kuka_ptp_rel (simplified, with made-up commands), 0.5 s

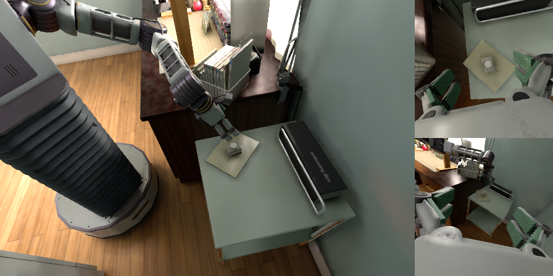R joints 29 93 -38 128 -22 36 -78, 467 -192 407, 28 91 -31, 95 -31 -4, 112. L joints 51 46 -54 91 -145 95 87, 669 374 203, 28 40 -87, 81 -59 0, 112. Torso joints 269. Camera 915 -31 756, -39 46 -80, 83 56 -8

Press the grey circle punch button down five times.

END
